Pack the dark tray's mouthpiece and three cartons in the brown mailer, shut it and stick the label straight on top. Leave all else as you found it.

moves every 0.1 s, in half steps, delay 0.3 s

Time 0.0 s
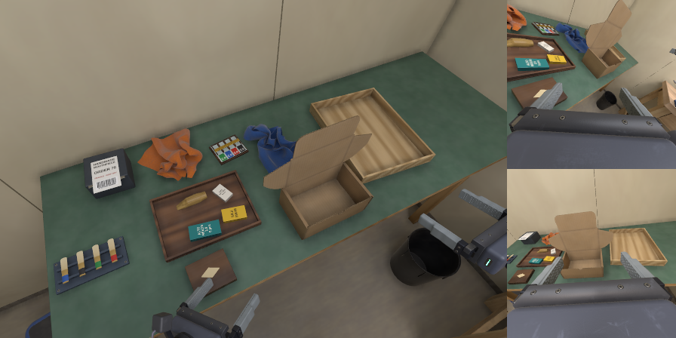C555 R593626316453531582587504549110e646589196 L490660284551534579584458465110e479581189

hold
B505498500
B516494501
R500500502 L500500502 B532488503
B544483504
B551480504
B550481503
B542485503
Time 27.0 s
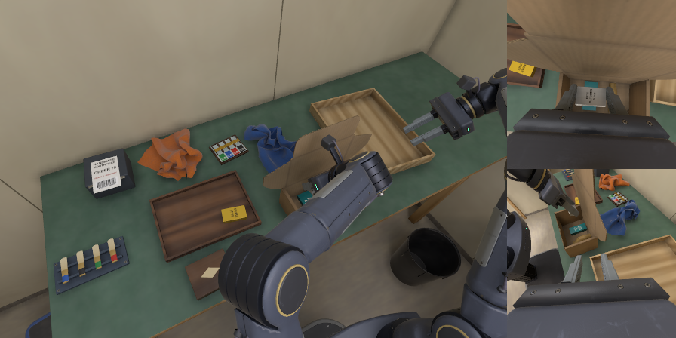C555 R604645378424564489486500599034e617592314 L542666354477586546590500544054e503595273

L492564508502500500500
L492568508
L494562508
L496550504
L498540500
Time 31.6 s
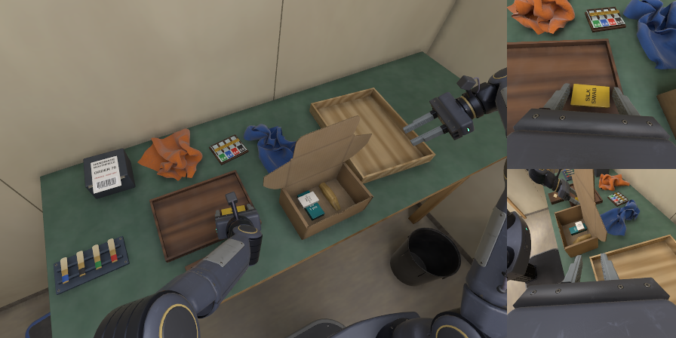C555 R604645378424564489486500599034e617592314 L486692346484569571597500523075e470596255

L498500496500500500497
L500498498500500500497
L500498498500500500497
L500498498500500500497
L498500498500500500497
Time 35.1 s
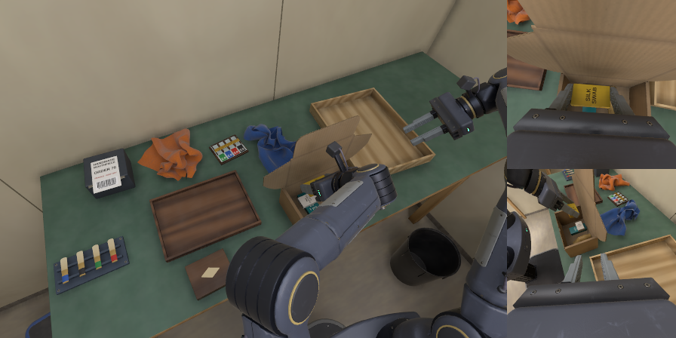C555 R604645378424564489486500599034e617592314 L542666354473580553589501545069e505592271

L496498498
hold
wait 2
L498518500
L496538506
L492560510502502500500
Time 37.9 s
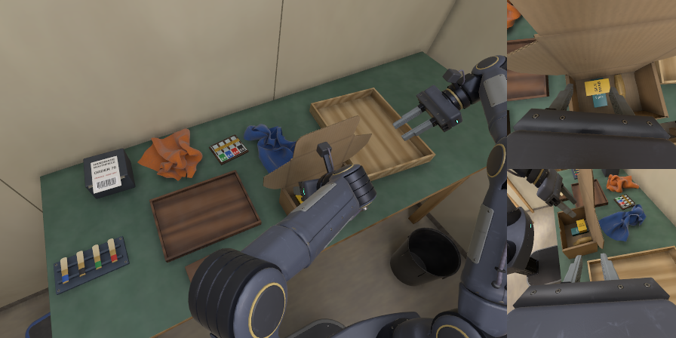C555 R597644382427565480474500597034e614597320 L537666349488586549598504517068e493591265

R480500506500492498500 L456466464484558498494e434522478
R480500502500492500500 L446460468490560496500
R482500502500494500500e502510508 L438456472496560494492
R484502502502494500500 L430450482506558490500
R486502500502494500500 L426450492514556486495
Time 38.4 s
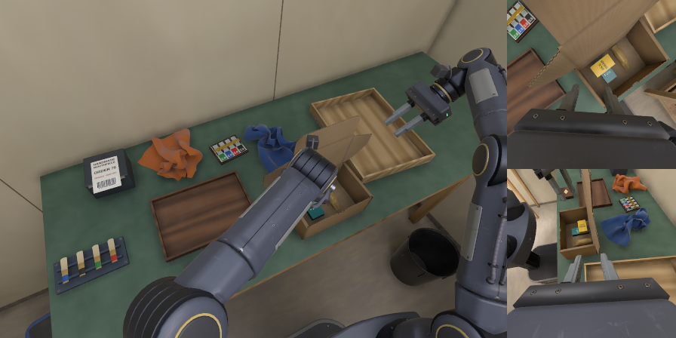C555 R593644384430566475467500594034e612601324 L530659341508593535596502472047e476594258

R484504500500494500500 L428454508522554480500
R482502502500494498500 L440466522524550474500
R482504502 L460482542526542468500e438590526
R484502502500494500500 L478496556526536464500e446610548
R484502502500494500500 L500512552518524470500e468594550
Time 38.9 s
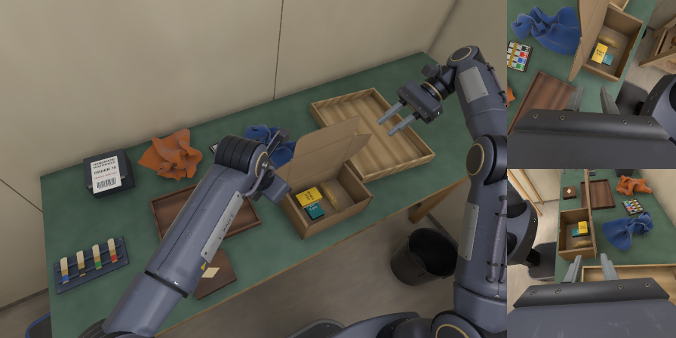C555 R588645385431567471461500592034e612603326 L511646337535589529567498426034e459601248

R486502502500494500500 L516522536510514482500
R492500498 L518516516
L508506502502500498500
hold
hold
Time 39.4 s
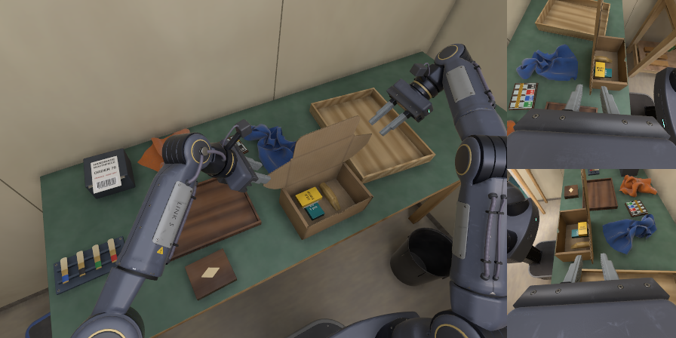C555 R584646386433567467456500590034e609606328 L507646348563571531544499410034e449622257

hold
hold
R500498496
R500496494
hold
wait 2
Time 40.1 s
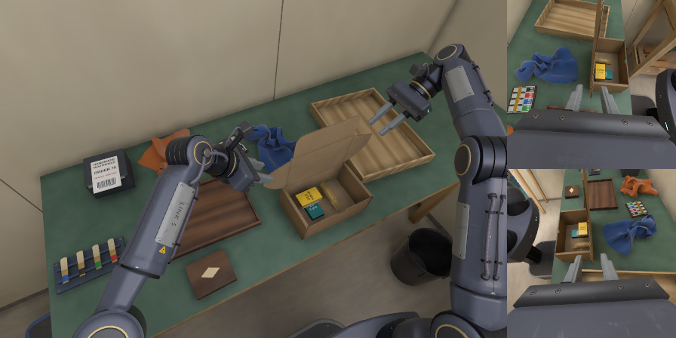C555 R584646386433567467456500590034e609606328 L508647349564570531544499410034e449622257

R486514492502500500490 L514512504502502500491
R472528486502500500481 L528528510502502500482
R464534482 L536536514
R468532484 L534532512
R480520488 L522518506
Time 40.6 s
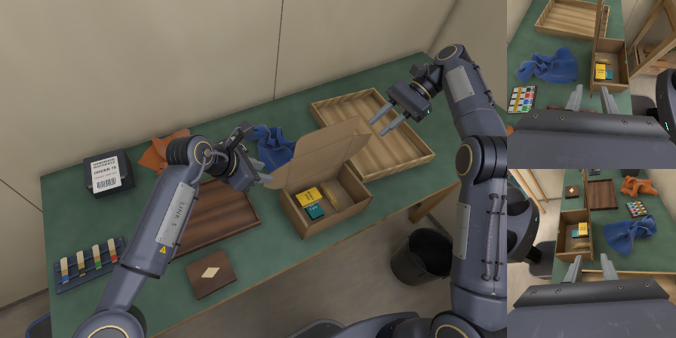C555 R583647386433567468456500590034e609605327 L509648349564570531544500410034e449623257

hold
L500498498
R500498498500500500485 L500498498500500502484
R500498498
hold
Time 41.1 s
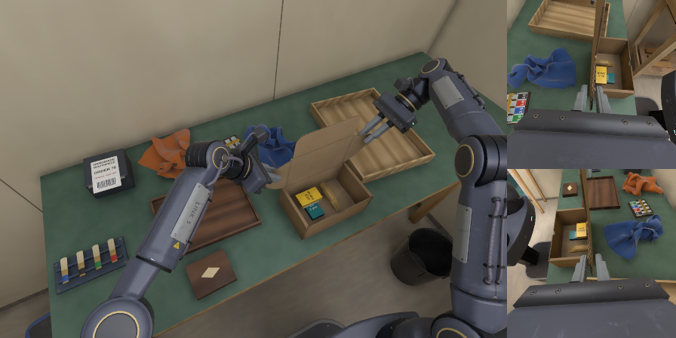C555 R577654383433567468456499590015e606602325 L515654352564570531544500410016e450625261

hold
hold
hold
hold
hold
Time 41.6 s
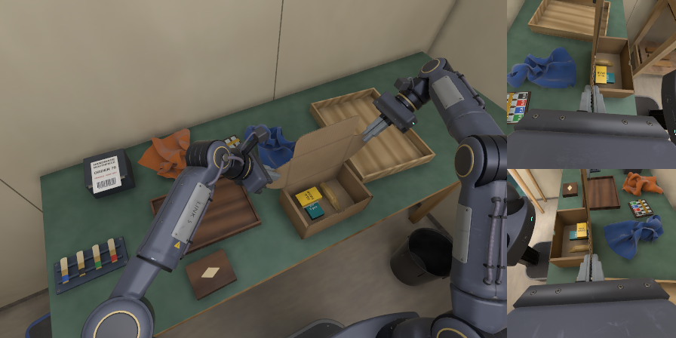C555 R577653383433567468456500590002e606602325 L515654352563571531544500410003e450625261

R502498494500506500500 L500498496500490498500
R504496492500516500500 L500498492500482498500
R504496488500526500500 L502498490502474498500
R506498486500532500500 L504498488502468500500
R506498484500536502500 L506498488500462500500
R504498482500538502500 L506498488500460500500
R502496482500540500500 L506498490500460500500
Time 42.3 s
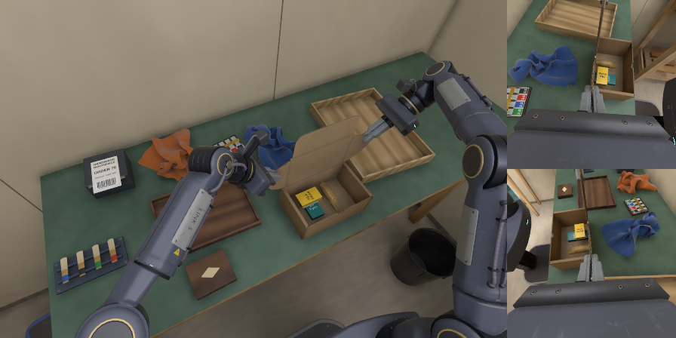C555 R577653382431567474465500594002e606597321 L515654351560571537553500415002e449622258

R502496482500540500500 L508498490500460500500
R502498484500540500500 L510500490498460500500
R500498482500540500500 L510500490498460502500
R498498484500540500500 L510500490498460502500
R496498482500540500500 L510500492498460502500
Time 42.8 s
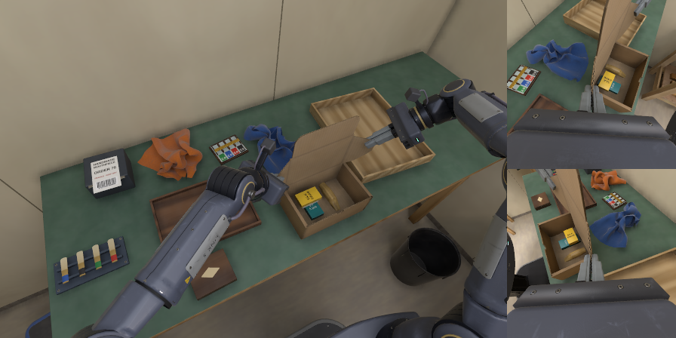C555 R578653378426567498497500600002e610586306 L517654349545570556578500437002e453608248

R496498482500538502500 L512500492498460500500
R496498482500538502510 L512500494498460500500
R494498484500538502500 L512500494498460500500
R492498486500540500500 L512500496498460500500
R492498486500538500500 L512500496498462500500
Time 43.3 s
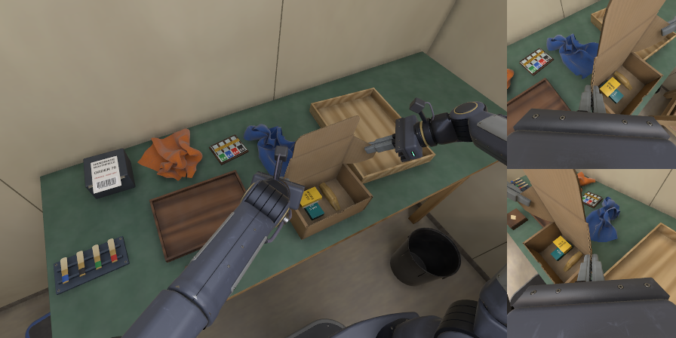C555 R577653374430567524532500595002e617578290 L520654348523570567595500468002e469591243

R490498486500534500507 L512500498500464500500
R488498484502520500500 L512500498500464500500
R484496484502506500506 L514500500498462498500
R482498482500496500500 L516500500498462498500
R482498482500490500504 L514498500500462500500
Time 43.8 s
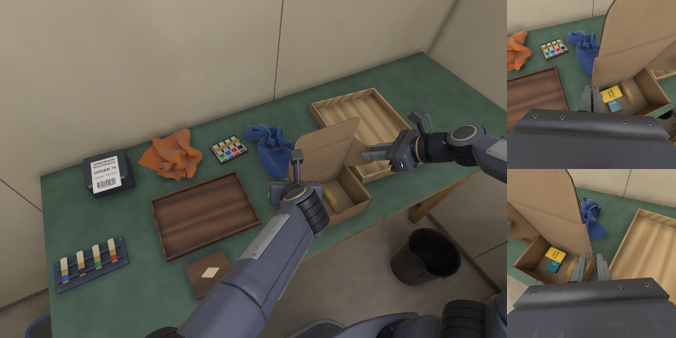C555 R576654371442567546561500579020e627577277 L523654347499570571600500501002e483584245

R482498482500488500500 L514500500500462500500
R484498484500486500500 L514500502500464498500
R484498484500484500500 L512500502500472498500
R488498484500484502500 L512500500502476500500
R496500482500486502500 L510502494508486502500
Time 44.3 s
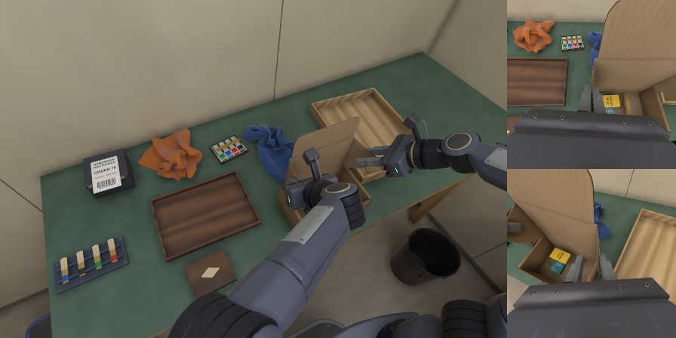C555 R572653367441567545560499580030e629577275 L526654347475570567594500535002e494583253

R502506478500486500500 L512506486516494506500
R508510474500484500500 L512512480526500512500
R512516472500480500500 L512516476532502516500
R514518472500480500500 L512520476534502518500
R514520472500480500500 L512522476534502518500
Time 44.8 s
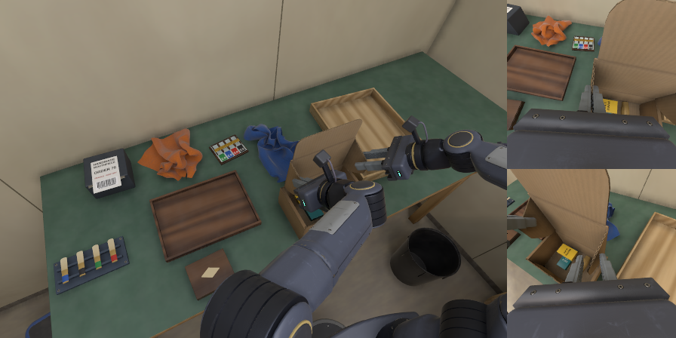C555 R571654363436567537550500587030e629577275 L528655347462566565586499551002e501584257

R512522474500480500500 L512524478534500518500
R512524476500480500500 L510524478534500518500
R510526478500480500500 L508526480532500518500
R508524480500482500500 L508524482530500516500
R506522484500482500500 L506524486528500516500
